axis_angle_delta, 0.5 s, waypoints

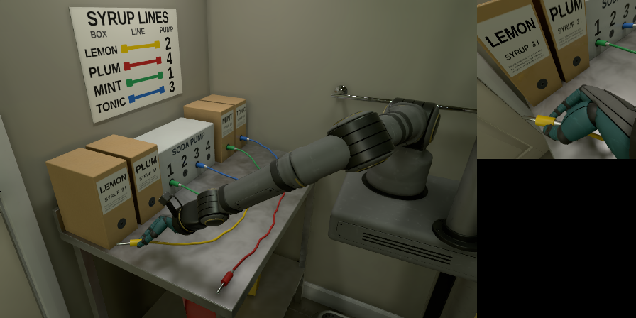R 566 361 51, 54 65 -53, 60 -74 -30, 5, tips 12 26 104, 13 49 106, 6 38 52. Base. Camera 105 769 539, 41 -81 -43, -89 -45 0

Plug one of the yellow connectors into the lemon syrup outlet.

position: 0.3 -2.3 0.3; rotation: 0.54 0.40 -0.74 35.1; gripper: 0.0; thumb: 0.2 1.0 -0.2; index: 0.1 -0.9 -0.3; middle: 0.0 -0.1 0.1
